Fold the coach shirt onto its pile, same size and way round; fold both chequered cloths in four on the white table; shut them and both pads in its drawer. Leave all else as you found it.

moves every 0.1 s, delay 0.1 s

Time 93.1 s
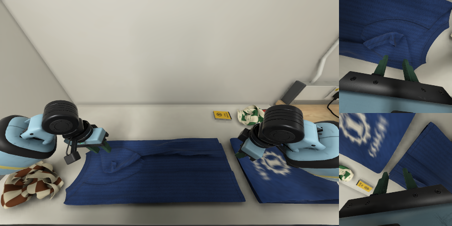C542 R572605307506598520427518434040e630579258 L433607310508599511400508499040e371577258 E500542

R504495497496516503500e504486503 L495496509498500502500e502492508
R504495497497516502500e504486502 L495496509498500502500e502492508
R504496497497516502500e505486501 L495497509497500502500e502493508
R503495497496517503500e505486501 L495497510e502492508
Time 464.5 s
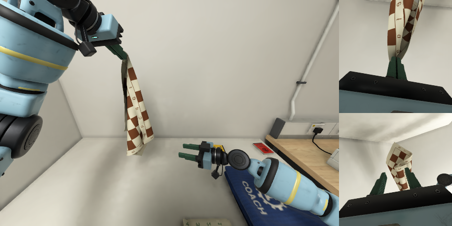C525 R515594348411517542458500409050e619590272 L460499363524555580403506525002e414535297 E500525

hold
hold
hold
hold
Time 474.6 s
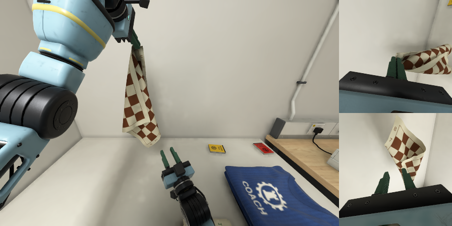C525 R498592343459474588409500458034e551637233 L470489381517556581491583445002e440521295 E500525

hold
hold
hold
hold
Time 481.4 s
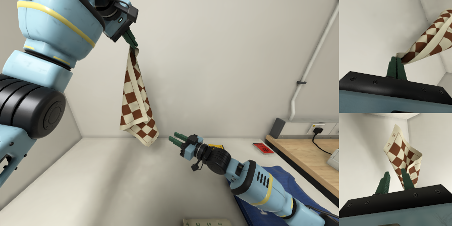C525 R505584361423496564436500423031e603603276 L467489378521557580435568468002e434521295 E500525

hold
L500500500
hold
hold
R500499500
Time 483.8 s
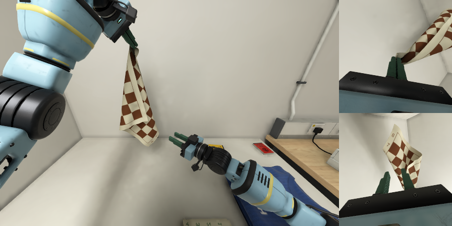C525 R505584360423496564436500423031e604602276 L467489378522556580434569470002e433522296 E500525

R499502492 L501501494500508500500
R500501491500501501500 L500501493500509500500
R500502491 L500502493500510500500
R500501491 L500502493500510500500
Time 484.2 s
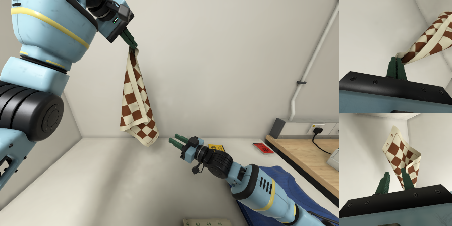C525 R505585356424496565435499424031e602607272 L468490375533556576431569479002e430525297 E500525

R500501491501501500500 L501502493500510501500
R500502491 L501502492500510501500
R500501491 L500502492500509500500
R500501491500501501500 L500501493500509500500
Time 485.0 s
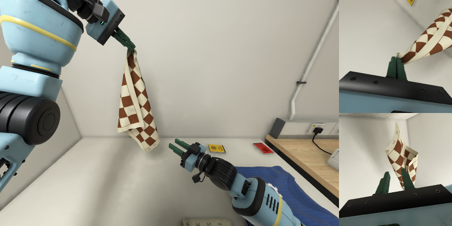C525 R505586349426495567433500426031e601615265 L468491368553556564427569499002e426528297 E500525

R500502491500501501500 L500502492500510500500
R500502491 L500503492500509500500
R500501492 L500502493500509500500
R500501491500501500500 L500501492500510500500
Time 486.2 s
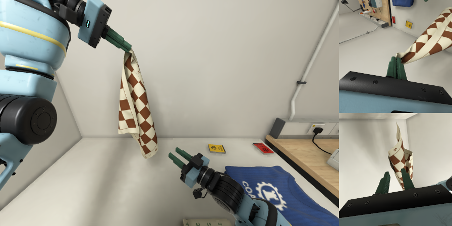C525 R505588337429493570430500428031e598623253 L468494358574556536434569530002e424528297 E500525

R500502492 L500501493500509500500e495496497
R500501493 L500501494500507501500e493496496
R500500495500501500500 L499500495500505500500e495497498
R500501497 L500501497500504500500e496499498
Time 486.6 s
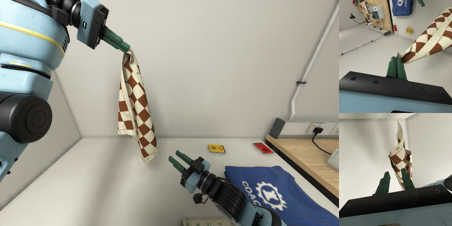C525 R505589334429492570430500429031e597625251 L467494355578557527437568537002e422527296 E500525

R500501498 Le498499499
L500499499
hold
hold
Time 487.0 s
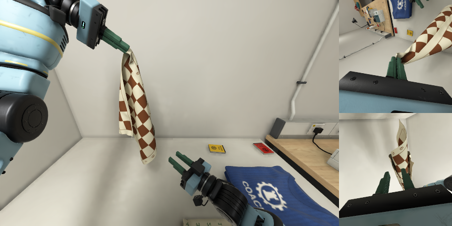C525 R505589333430492571429500430031e597626250 L467494354579557525438569539002e422526296 E500525

hold
hold
hold
hold
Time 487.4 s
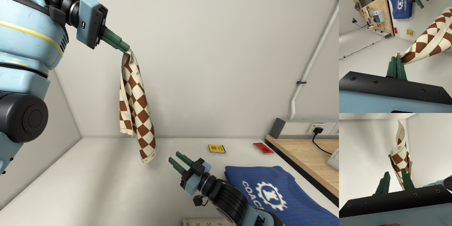C525 R505589333430492571429500430031e597626250 L467494354579557525438568539002e422526296 E500525

hold
hold
hold
hold
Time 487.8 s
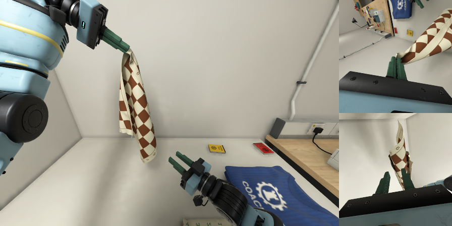C525 R505589333430492571429500430031e597626250 L467494354579557525438568539002e422526296 E500525

hold
hold
hold
hold
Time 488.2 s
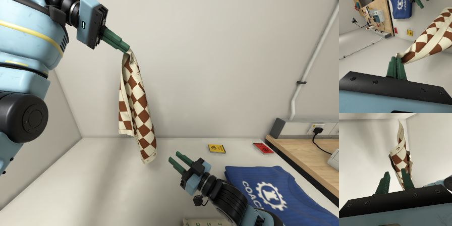C525 R505589333430492571429500430031e597626250 L467494354579557525438569539002e422526296 E500525

hold
hold
hold
Re504497502
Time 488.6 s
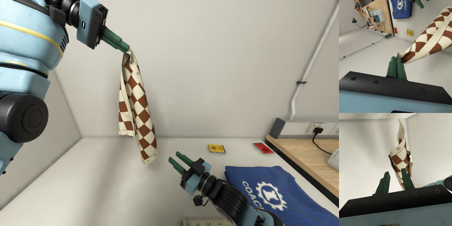C525 R505589333430492571429500430031e597626250 L467494354579557525438569539002e422526296 E500525

Re509492506
Re513489509
Re514488510
Re513488510
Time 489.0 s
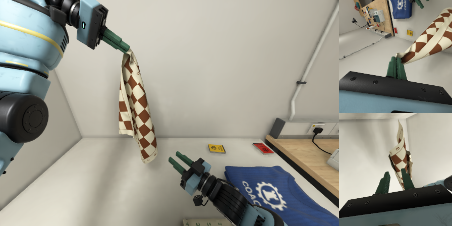C525 R505589333430492571429500430031e600623252 L467494354579557525438568539002e422526296 E500525

Re512488510
R497500500500500501500e504494506
R493498500500501502500e493503502
R488496500501502504500e483511498
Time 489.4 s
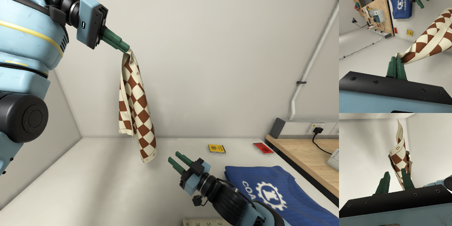C525 R504589333430491571429499430031e604619255 L467494354579557525438568539002e421526296 E500525

R484496499501502505500e474516496
R480494499501502507500e466520494
R476493499501503508500
R474492499501503509500
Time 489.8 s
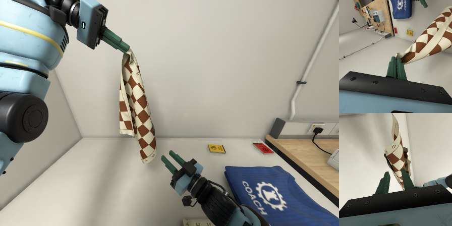C525 R497587333433484573427494432031e593625254 L467494354578557525438568539002e422526296 E500525

R474492499501503509500
R474492499501504509500
R474493499501504508500
R474492500501503508500
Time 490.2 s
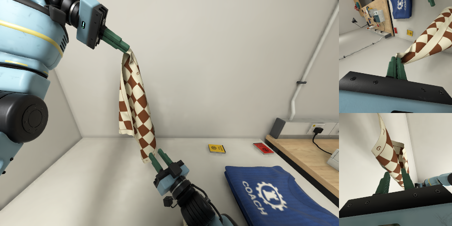C525 R485584332440475576425485435031e573633249 L467494354578557525438568539002e422526296 E500525

R475491502501502507500
R476490507
R477491511
R480491512
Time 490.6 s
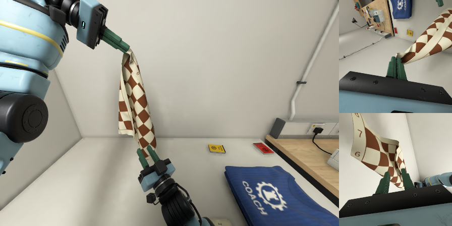C525 R473580335444470577425480437031e552633246 L467494354579557525438568539002e422526296 E500525

R483492511
R487494509
R491496506
R494497503
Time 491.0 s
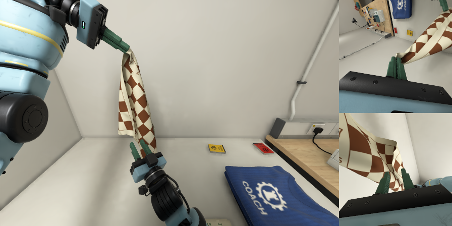C525 R467577339443470577425480437031e547631250 L467494354579557525438568539002e422526296 E500525

hold
hold
hold
R500500502
R499500504500501501500
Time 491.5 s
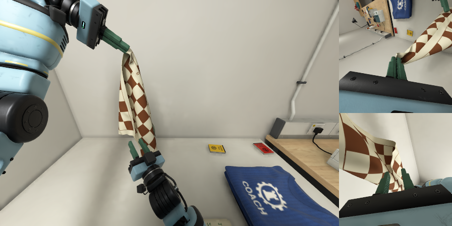C525 R466577339443470577425481437031e545630251 L467494354579557525438569539002e422526296 E500525

R499500506
R498500506500500500500
R498499508e502496510
R498499510e502495511
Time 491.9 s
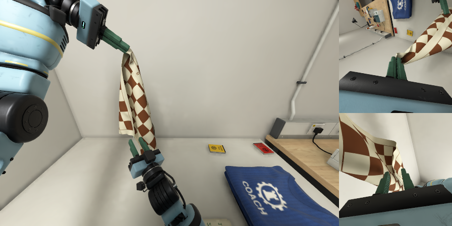C525 R466576342444469577425480437031e544629253 L467494354579557525438568539002e422526296 E500525

R497499510e500495511
R495498510e498494510
R494498509e496494509
R494496508e495494508
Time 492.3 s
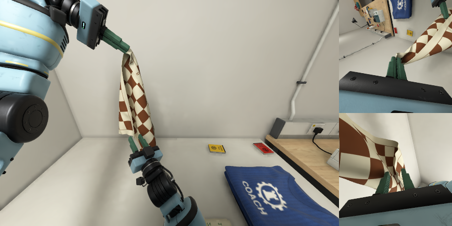C525 R464576347444469577425480437031e543627257 L467494354579557525438568539002e422526296 E500525

R495498507e496496507
R496497506e497496507
R497498505e499496507
R497498503e500496506
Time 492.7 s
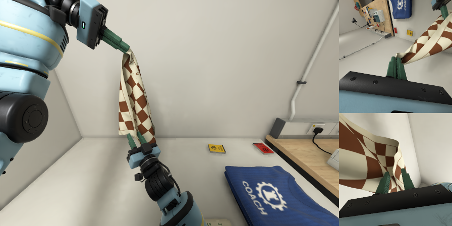C525 R462575349444469577425480437031e542625260 L467494354579557525438569539002e422526296 E500525

Re501498503
hold
hold
hold
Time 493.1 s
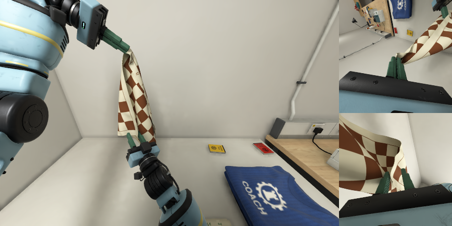C525 R462575350444470577425480437031e542625261 L467494354579557525438569539002e422526296 E500525

hold
hold
hold
hold
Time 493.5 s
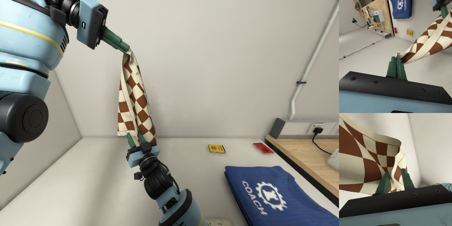C525 R462575350444470577425480437031e542625261 L467494354579557525438569539002e422526296 E500525

hold
hold
hold
hold
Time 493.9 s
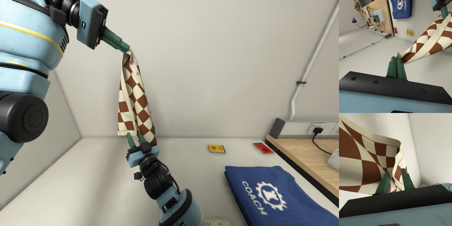C525 R462575350444470577425480437031e542625261 L467494354579557525438568539002e422526296 E500525

hold
hold
hold
hold
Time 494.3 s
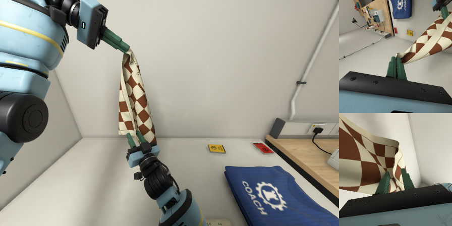C525 R462575350444470577425480437031e542625261 L467494354579557525438568539002e422526296 E500525

hold
hold
hold
hold
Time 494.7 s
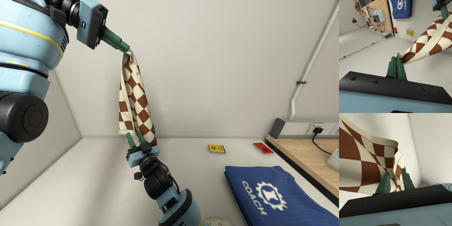C525 R462575350444470577425480437031e542625261 L467494354579557525438568539002e422526296 E500525

hold
hold
R500500500500501500469
hold
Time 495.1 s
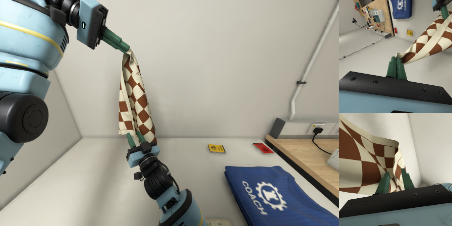C525 R462575350444470577424480438029e542625260 L467494354579557525438569539002e422526296 E500525

R500500500500500500500
hold
hold
hold
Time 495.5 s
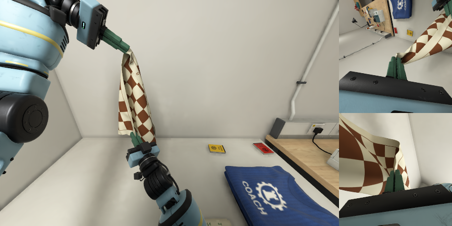C525 R462575350444470577424480438002e542625260 L467494354579557525438569539002e422526296 E500525

hold
hold
hold
hold
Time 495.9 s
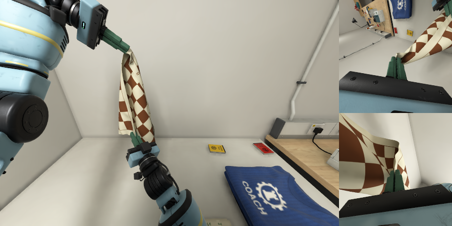C525 R462575350444470577424480438002e542625260 L467494354579557525438569539002e422526296 E500525

hold
hold
hold
hold
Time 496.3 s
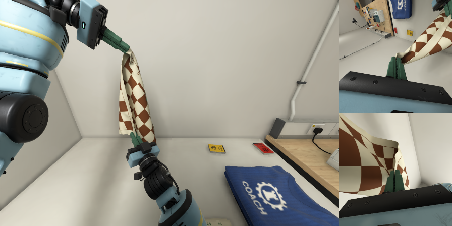C525 R462575350444470577424480438002e542625260 L467494354579557525438569539002e422526296 E500525

hold
hold
hold
hold
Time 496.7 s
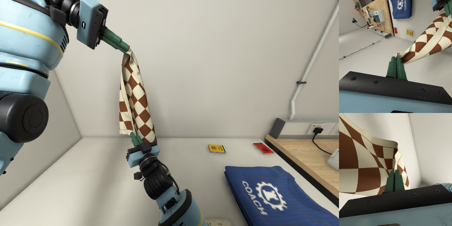C525 R462575350444470577424480438002e542625260 L467494354579557525438569539002e422526296 E500525

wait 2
R501500499500500499500 L499500500499498499500
R503500498500500498500 L498501501498496498500
R506500497500499497500 L497502502497494498500
R507499497501499496500 L496502502496491497500e489508501
R509498496501499495500 L495503503494489497500e488508500
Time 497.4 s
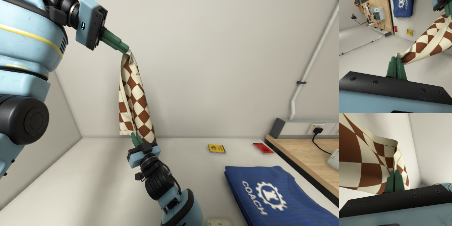C525 R464575349443471577424483437002e547625263 L467495355578556528437571532002e419529296 E500525

R510500495500499494500 L494504503493487496500e490511501
R511500494501498494500 L494504503493487495500
R511499494501498494500 L494504503493486496500
R511499494501498494500 L494504503492486496500
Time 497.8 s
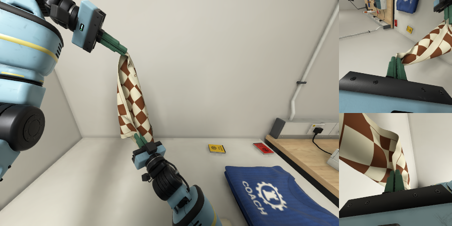C525 R467574347440475576424489436002e555624266 L464496356575555536437577515002e416532297 E500525

R511499494501499494500 L494504503492486496500
R511500495500499494500e526491512 L493505503492486496500
R511499495500498494500 L493504503493486496500
R512498497500498494500 L493506503493486495500
